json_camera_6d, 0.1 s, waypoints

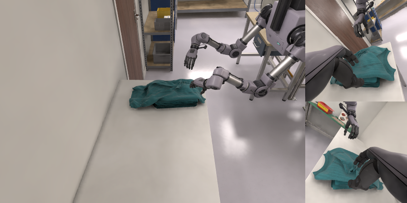R 314 -280 1605, -6 88 47, -40 41 -82, 51, tips 15 14 124, 23 80 125, 5 80 126, -14 80 122, -35 81 109. L 320 -84 1389, -7 56 83, 44 76 -47, 51, tips 15 -14 125, 23 -80 125, 5 -80 125, -14 -80 121, -35 -81 109. Base. Camera 1868, -6 -74 -67
{"right": {"position": [0.314, -0.280, 1.605], "rotation": [0.915, 0.240, -0.325, -0.399, 0.414, -0.818], "gripper": 0.051, "thumb": [0.015, 0.014, 0.124], "index": [0.023, 0.080, 0.125], "middle": [0.005, 0.080, 0.126], "ring": [-0.014, 0.080, 0.122], "little": [-0.035, 0.081, 0.109]}, "left": {"position": [0.320, -0.084, 1.389], "rotation": [0.893, -0.335, 0.301, 0.445, 0.760, -0.474], "gripper": 0.051, "thumb": [0.015, -0.014, 0.125], "index": [0.023, -0.080, 0.125], "middle": [0.005, -0.080, 0.125], "ring": [-0.014, -0.080, 0.121], "little": [-0.035, -0.081, 0.109]}, "base": [0.000, 0.000, 0.000]}

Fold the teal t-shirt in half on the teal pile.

{"right": {"position": [0.336, -0.277, 1.618], "rotation": [0.936, 0.244, -0.254, -0.328, 0.346, -0.879], "gripper": 0.053, "thumb": [0.015, 0.012, 0.124], "index": [0.023, 0.081, 0.125], "middle": [0.005, 0.081, 0.125], "ring": [-0.013, 0.081, 0.122], "little": [-0.035, 0.082, 0.109]}, "left": {"position": [0.341, -0.074, 1.395], "rotation": [0.917, -0.264, 0.300, 0.374, 0.831, -0.412], "gripper": 0.054, "thumb": [0.015, -0.012, 0.125], "index": [0.023, -0.082, 0.125], "middle": [0.005, -0.081, 0.125], "ring": [-0.013, -0.082, 0.121], "little": [-0.035, -0.082, 0.109]}, "base": [0.000, 0.000, 0.000]}
